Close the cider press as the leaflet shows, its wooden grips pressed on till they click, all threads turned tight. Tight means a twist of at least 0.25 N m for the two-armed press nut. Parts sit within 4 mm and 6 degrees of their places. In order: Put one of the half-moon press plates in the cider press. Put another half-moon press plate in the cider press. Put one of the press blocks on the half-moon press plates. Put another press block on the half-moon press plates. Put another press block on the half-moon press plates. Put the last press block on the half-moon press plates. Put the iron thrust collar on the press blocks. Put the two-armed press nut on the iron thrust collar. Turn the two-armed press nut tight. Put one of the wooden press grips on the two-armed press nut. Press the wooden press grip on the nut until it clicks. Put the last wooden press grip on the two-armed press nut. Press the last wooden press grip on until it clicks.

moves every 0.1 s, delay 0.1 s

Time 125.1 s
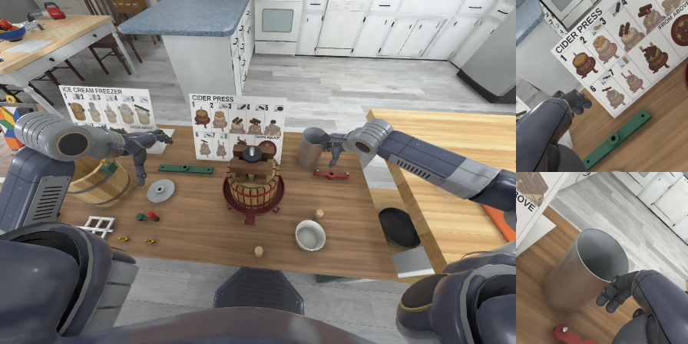C554 R568625359500600499505501600062t515508624i524585625m506586625r490540566l479539560e618562273 L422598330500600500483500401096t515534609i521374609m504372611r487372607l470378587e380589250 E505554

R528538507500504500500
R522534505500503500500
R514529503
R508524501
R503516500e497507502
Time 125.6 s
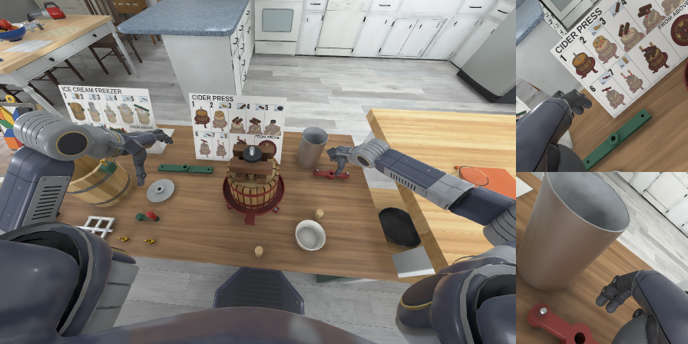C554 R581646362500600499512501599062t515508624i524585625m506586625r490540566l479539560e616574270 L422598330500600500483500401096t515534609i521374609m504372611r487372607l470378587e380589250 E505554

hold
R500500499
hold
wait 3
R499500500
hold
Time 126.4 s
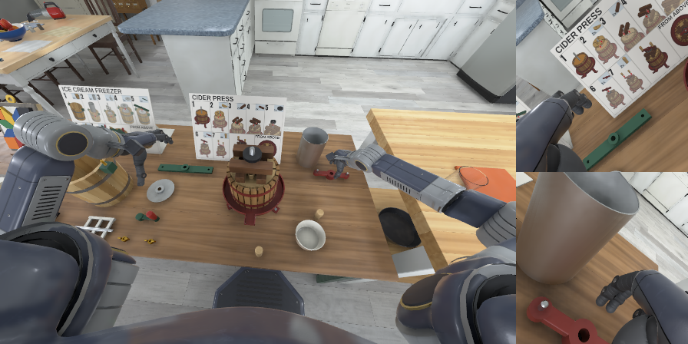C554 R582649363500600500512500599062t515508624i524585625m506586625r490540566l479539560e616574271 L422598330500600500483500401096t515534609i521374609m504372611r487372607l470378587e380589250 E505554

R499499499
hold
hold
R500511499
R500523500501501500500t500504500i500495500m500496500
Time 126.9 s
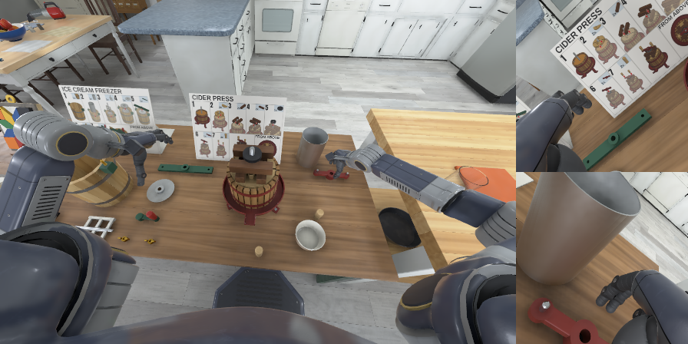C554 R581649363500600500512500599062t515508624i524585625m506586625r490540566l479539560e616574271 L422598330500600500483500401096t515534609i521374609m504372611r487372607l470378587e380589250 E505554

R500524500t500505500i500494500m500495500
R500518499t500505500i500495500m500495500
R500510499t500504500i500495500m500495500
Rt500504500i500495500m500495500
Rt500504500i500495500m500495500
